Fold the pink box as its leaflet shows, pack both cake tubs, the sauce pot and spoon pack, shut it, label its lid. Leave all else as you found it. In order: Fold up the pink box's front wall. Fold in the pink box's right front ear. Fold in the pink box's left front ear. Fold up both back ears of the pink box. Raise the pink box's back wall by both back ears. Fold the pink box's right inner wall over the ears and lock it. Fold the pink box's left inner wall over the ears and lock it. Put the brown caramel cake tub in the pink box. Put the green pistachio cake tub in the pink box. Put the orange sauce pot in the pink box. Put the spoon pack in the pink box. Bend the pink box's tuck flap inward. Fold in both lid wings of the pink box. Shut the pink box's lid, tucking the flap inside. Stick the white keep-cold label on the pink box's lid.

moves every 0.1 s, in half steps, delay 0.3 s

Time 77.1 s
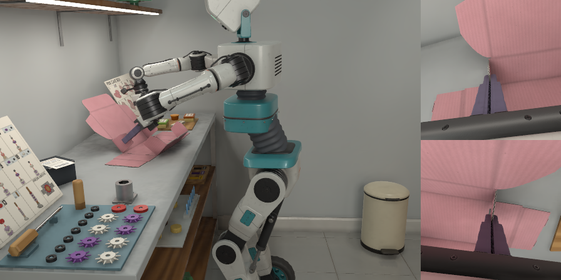C515 R428617742521597493530500595002e485541768 L407616684427565523530500595002e451563594

L502498501
L504496500
L505494498
R502502501501500503500 L510492495
R504506500506500513500 L534470490
R509510499510500525500 L559448482498500499500
R511514498509500531500 L566442479495504496500e495474490
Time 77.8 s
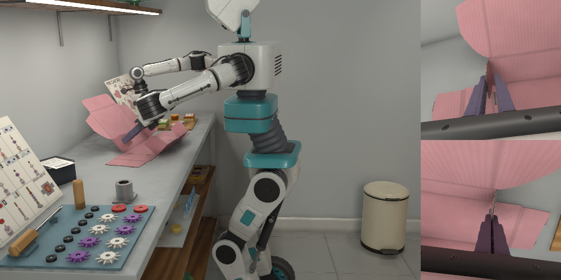C515 R428617742522597493530500596002e485541768 L407615684427564523530500595018e452563594

R513516499510500530500e535482554 L559452482490508492513e491464490
R511518498508500529500e530484539 L540474486478520479500
R511520498509500527500 L523492490466532467524
R511522498509500527500 L518498492461538463500
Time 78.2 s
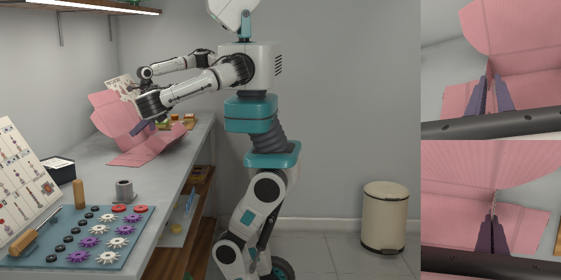C515 R429618741505600498530500595002e491539778 L418605681428565523531500595018e451560591

R511522498509500527500 L520498493463540462526
R513524499508500524500 L520498493466544465500
R514522497507500522500 L518502492469548471510
R510518497504500512500 L518506492473552476500
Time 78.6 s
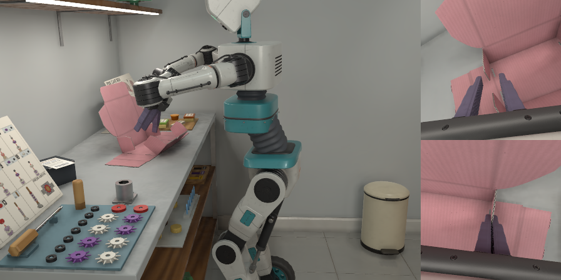C515 R432620740481598506530500595002e497536787 L425602678448583520552512584042e450550590

L517508494477556482511
R504510500 L516510493480560486500
L516514493482562485510
L517514494486564486500
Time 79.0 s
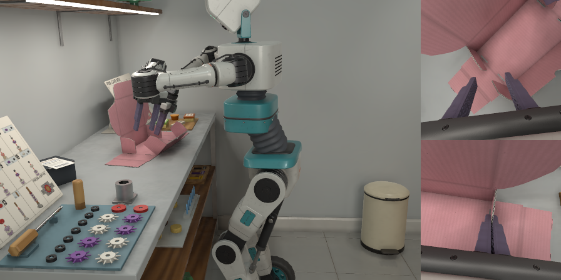C515 R433623740462592512530500595002e500537790 L430602676475596512581514556062e448544593

L517514494485564488510
L516514493485564488500
L513512494487558489500
L508506497492536493500
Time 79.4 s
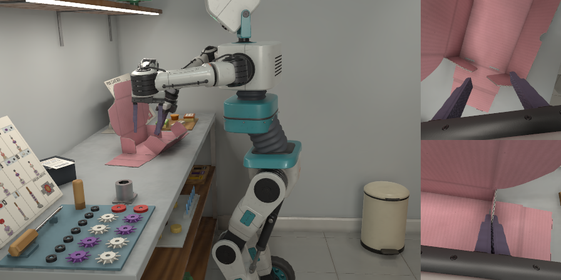C515 R433622740462592512530500595002e500537790 L433604675491599507599509511083e447544595

hold
hold
L498500499
hold
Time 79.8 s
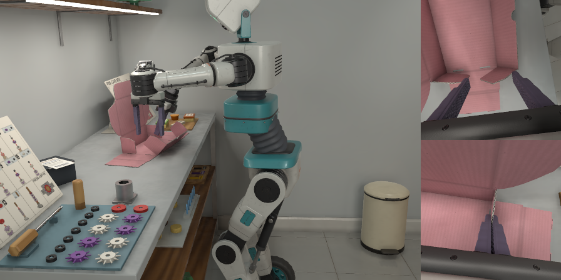C515 R433622740462592512530500595002e500537790 L436607674500600500596500471093e446545599

hold
L498500499
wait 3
R503510499497500490500 L498516499
R501508496496498488500e492494493 L494530500e500506500
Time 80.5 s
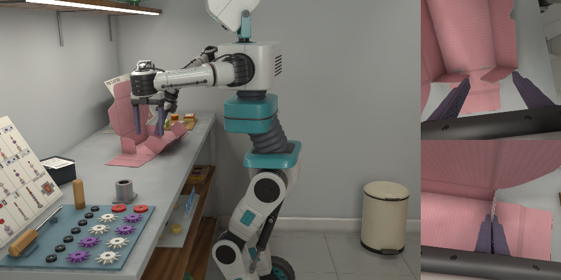C515 R433622740462592512530500595002e500537790 L436607673500600500596500470093e446544599

R501510496497498490500 L474522507
L454506514
R503512497 L443510519
L446520518
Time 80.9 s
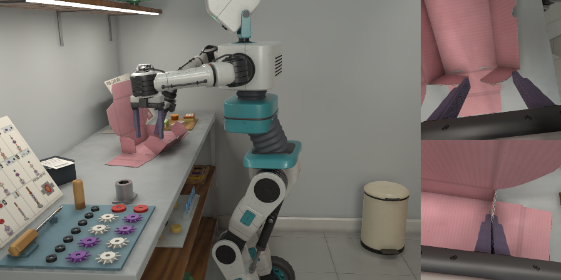C515 R433622740466593511530500595002e500536789 L435611673500600500596500470093e446545599

L467528513
R503512497498498495516 L491530507
R504508495
R504506495
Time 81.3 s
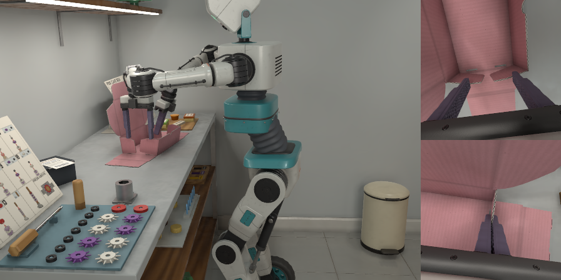C515 R433622740466593511530500595002e499535789 L424611677501600500596499470091e445546605

R504502495
R503488499 L503530499
R514454497
R526422495499500497514
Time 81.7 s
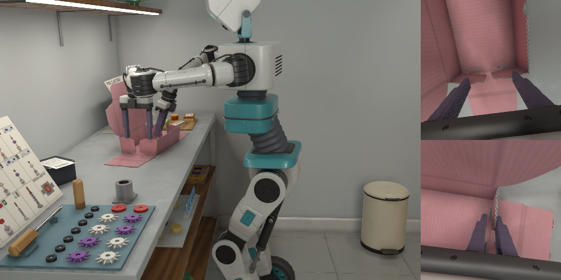C515 R434623739467594510529500596018e499536789 L423611678499600500596501471091e444546605

R530420505498500493500
R534440524496500488540e533464521
R537478559494500476500e545484534
R537512592490500466538e551510541
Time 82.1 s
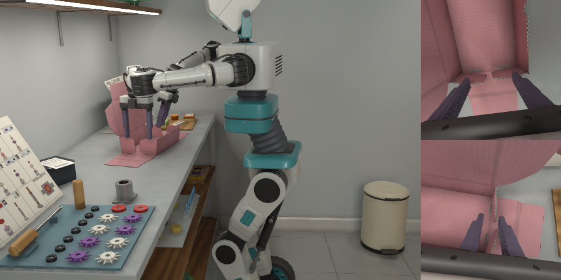C515 R439610738468594509529500596032e502531791 L423611678499600500596501471091e444546605

R528538603484500464500e544528536
R519548593483500466500e527534524
R511532556491500479500e508518507
R502512518
